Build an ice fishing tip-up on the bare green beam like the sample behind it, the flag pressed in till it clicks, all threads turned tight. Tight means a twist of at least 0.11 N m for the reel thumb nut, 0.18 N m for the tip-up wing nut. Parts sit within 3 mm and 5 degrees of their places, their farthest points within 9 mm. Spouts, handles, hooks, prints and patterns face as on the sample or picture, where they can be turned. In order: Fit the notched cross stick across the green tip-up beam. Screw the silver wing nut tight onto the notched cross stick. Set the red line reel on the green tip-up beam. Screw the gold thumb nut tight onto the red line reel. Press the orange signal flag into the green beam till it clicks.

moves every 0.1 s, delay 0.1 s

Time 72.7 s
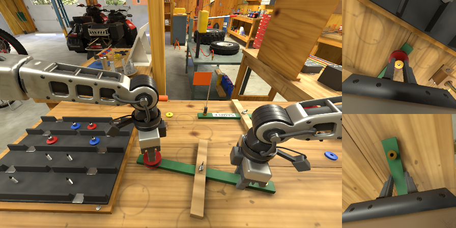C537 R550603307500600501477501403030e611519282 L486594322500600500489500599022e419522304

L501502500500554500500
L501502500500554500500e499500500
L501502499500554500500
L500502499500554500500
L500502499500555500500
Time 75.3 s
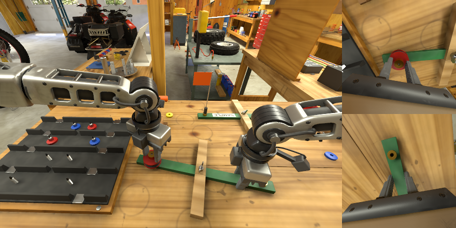C537 R550603307500600501477501403030e611519282 L487595322500600500590500457035e418527305

L500500500500442500500
L500500500500442500500
L500500500500441500500e501496500
L500500500500441500500
L500500500500441500500
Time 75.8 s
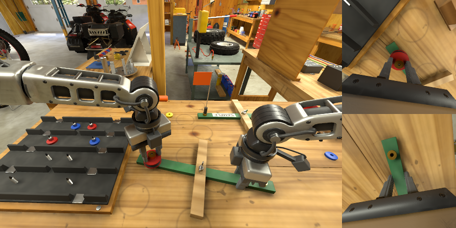C537 R550604307500600500477501403030e611519282 L487595322500600500571500570035e418525304

L500500500500441500500e500494499
L500500500500442500500
L500500500500442500500
L500500500500441500500
L500500500500441500500
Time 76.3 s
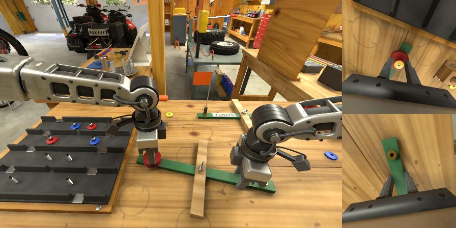C537 R550603307500600500477501403030e611519281 L487595322500600500480500598035e419523304

L500500500500441500500
L500500500500441500500e503494500
L500500500500442500500
L500500500500442500500
L500500500500441500500
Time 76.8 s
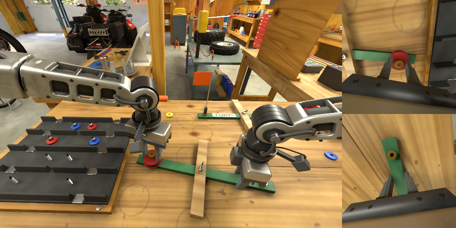C537 R550603307500600501477501403030e611519282 L487595322500600500401500515035e419521304

L500500500500441500500e501493499
L500500500500441500500
L500499500500441500500
L500500500499441500500
L500500500500442500500
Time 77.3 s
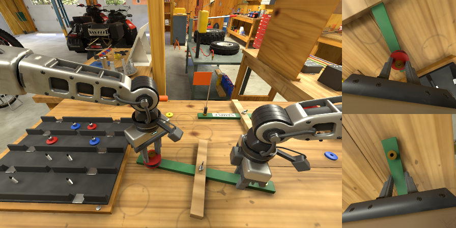C537 R550603307500600501477501403030e611519282 L487595322500600500443500418035e420518304

L500500500500455500500e502493499
L500500500500478500500
L500500500500494500482
L500500500
hold
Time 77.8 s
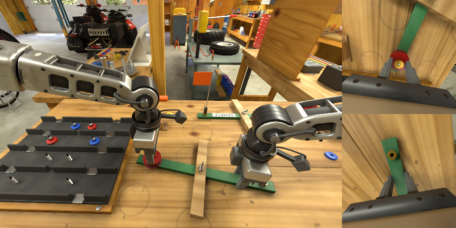C537 R550603307500600500477501403030e611519282 L487595322500600500493500400030e421516304

hold
L500500500500514500500
L500500500500537500500
L500500500500553500500
L500500500500558500500
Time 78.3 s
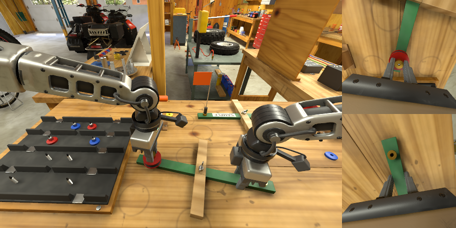C537 R550603307500600500477501403030e611519282 L487595322500600500467500406023e421517304

L500500500500559500500
L500500500500559500500e498503500
L500500500500559500500
L500500500500558500500
L500500500500558500500
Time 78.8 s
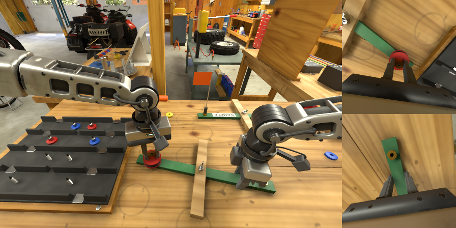C537 R550603307500600500477501403030e611519282 L487595322500600500401500487023e420520304

L500500500500559500500e499502500
L500500500500559500500
L500500500500559500500
L500500500500559500500
L500500500500559500500e498502500
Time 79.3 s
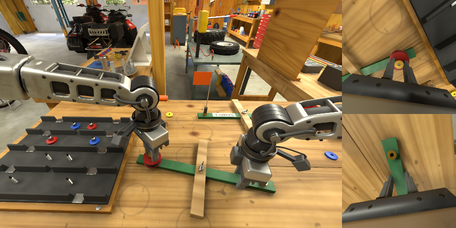C537 R550603307500600500477501403030e611518281 L487595322500600500444500583023e419522304

L500500500500559500500
L500500500500559500500
L500500500500558499500
L500500500500558500500e500501500
L500500500500559500500
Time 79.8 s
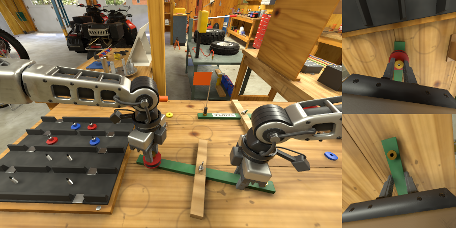C537 R550603307500600500477501403030e611519282 L487595322500600500550500587023e418525304

L500500500500559500500
L500500500500559500500
L500500500500559500500e499501500
L500500500500559500500
L500500500500559500500
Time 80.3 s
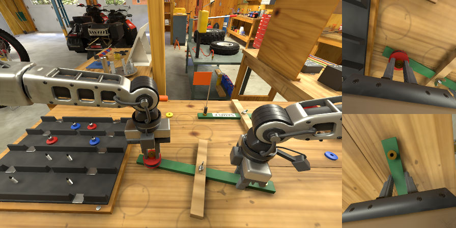C537 R550603307500600500477501403030e611519282 L487595322500600500599500483023e418526305

L500500500500558500500
L500500500500558500500e500501500
L500500500500546500500
L500500500500522500500
L500500500500506500500
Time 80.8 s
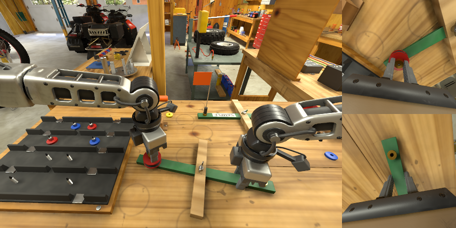C537 R550603307500600500477501403030e611519282 L487595322500600500546500411023e418527305

hold
hold
L500500500500499500511
hold
hold
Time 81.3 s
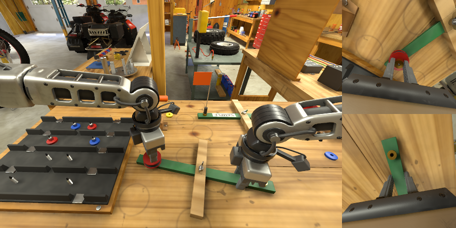C537 R550603307500600500477501403030e611519282 L487595322500600500542500409023e418527305

hold
hold
hold
L500500500500487500500
L500500500500464500500
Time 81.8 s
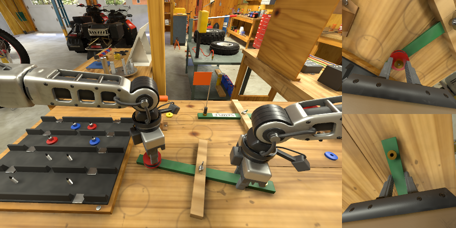C537 R550603307500600500477501403030e611519282 L487595322500600500544500410034e418527305

L500500500500447500500e501496500
L500500500500442500500
L500500500500441500500
L500500499500441499500
L500500500500441499500e499496499
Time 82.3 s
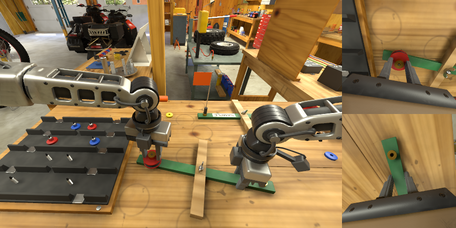C537 R550603307500600500477501403030e611519282 L487595322500600500600500500034e418526304

L500500500500441500500
L500500500500442500500
L500500500500442500500
L500500500500441500500e501497500
L500499500500441500500
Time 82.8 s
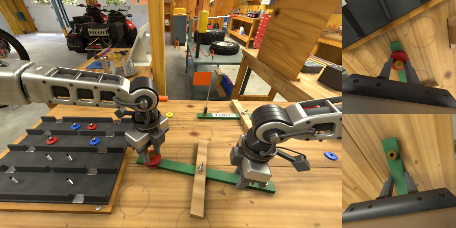C537 R550603307500600500477501403030e611519282 L487595322500600500555500584034e418525304

L500499500500441500500
L500500500500441500500e502496500
L500500500500442500500
L500500500500442499500
L500500500500441499500e500494499
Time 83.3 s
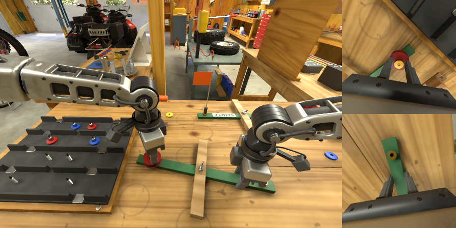C537 R550603307500600500477501403030e611519282 L487595322500600500449500586034e419523304

L500500500499441500500
L501500500499441500500
L500500500500441500500
L500500500500442500500
L500500500500442500500e504494500
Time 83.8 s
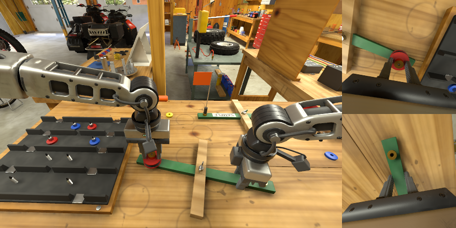C537 R550603307500600500477501403030e611519282 L487595322501600500400501492034e419521304

L500500500500441500500
L500499500500441500500
L500500500499441500500
L500500500499441500500e503492499
L500500500500455500500
